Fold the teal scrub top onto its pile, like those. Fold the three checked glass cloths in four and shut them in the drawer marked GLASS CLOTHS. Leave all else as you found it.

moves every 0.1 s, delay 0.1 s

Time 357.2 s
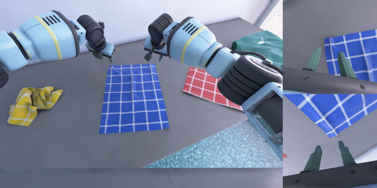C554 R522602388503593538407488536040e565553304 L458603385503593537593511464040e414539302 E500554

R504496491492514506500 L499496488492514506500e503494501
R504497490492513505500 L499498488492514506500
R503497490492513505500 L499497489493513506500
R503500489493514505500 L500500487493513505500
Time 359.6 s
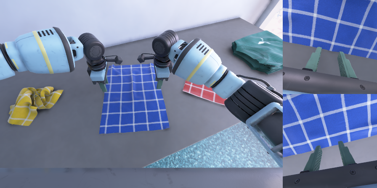C554 R524614353500600500495500600040e576569298 L459615349500600500506500400040e405542298 E500554

R502512498 L501511497500499500500
R503515497500499500500 L501514496
R503514497 L501513497
R503513498500499499500 L501513497
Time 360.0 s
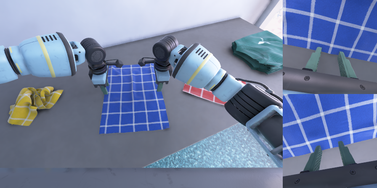C554 R525620352500600500494500600040e578572297 L459620348500600500506500400040e405545298 E500554

R503512498e503502499 L501512497500499499500
R501508498 L501508498
hold
R500500500
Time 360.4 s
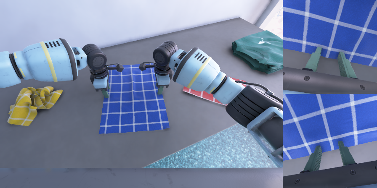C554 R525623352501600500493500600040e578573296 L459623347500600500507500400040e405547298 E500554

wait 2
R500501500 L500501500
R500503500 L500503500
R500504500 L500504500
R500503500 L500503500
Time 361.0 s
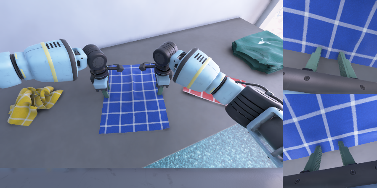C554 R525624352501600500493500600040e578573296 L459624347500600500507500400040e405547298 E500554

R500503500 L500503500
R500503500 L500504500
hold
hold
R500502500500500500494 L500504500500500500494
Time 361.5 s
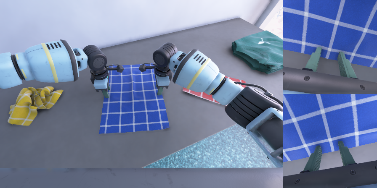C554 R525625352500600500493500600040e578573296 L459625347500600500507500400040e405547298 E500554

R500503500 L500503500
hold
hold
R500504501499500500495 L500503500500500500495
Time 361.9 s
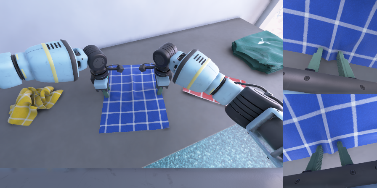C554 R525625352500600500493500600034e578573296 L459625347500600500507500400035e405547298 E500554

hold
R501503500500500500500 L500504500
hold
R500503500500500500495 L500504500500500500495
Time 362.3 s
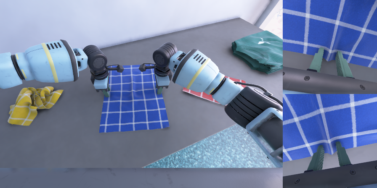C554 R525625352500600500493500600029e578573296 L460625347500600500507500400030e405547298 E500554

R500504500 L500503500
hold
hold
R501503500500500500495 L500504500500500500494
hold
